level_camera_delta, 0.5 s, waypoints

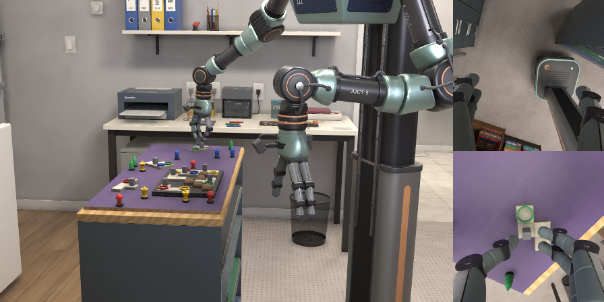R -92 398 2097, -5 100 6, -60 -8 80, 26, tips 0 -22 145, 12 21 147, -12 21 147. L 131 336 1088, 0 100 0, -30 0 96, 126, tips 0 75 145, 12 -74 147, -12 -74 147. Base. Camera 464, 0 21 98, 100 -1 0

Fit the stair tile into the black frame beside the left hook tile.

R502523499501500501486t500508500i500492500m500492500 L500500500500500500500 B500500500
